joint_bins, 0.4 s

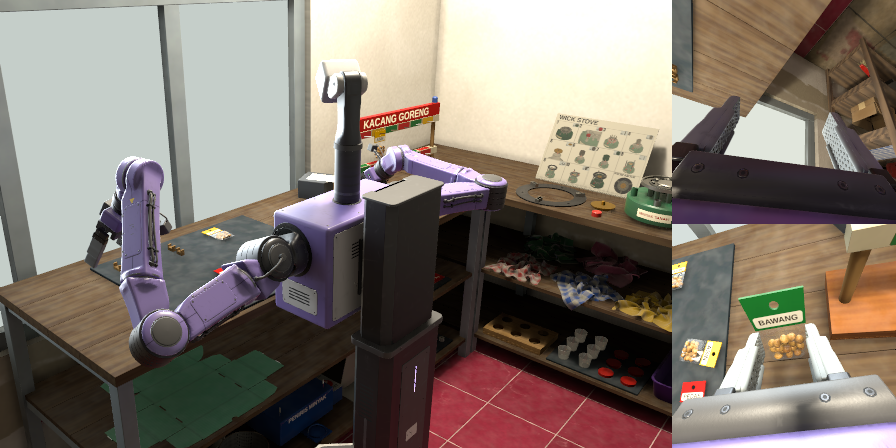R joints 93 122 92 123 83 54 -17, 431 -513 914, 75 9 -66, 6 -100 -8, 47. L joints 155 106 72 132 -33 -150 104, 356 444 1031, 47 17 -87, -34 94 0, 94. Torso joints 613. Base. Camera -858 1111 1621, 60 -71 -37, -76 -65 1

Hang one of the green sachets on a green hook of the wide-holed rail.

160 134 90 85 162 87 76 117 128 128 128 128 128 128 128 255 128 128 128 128
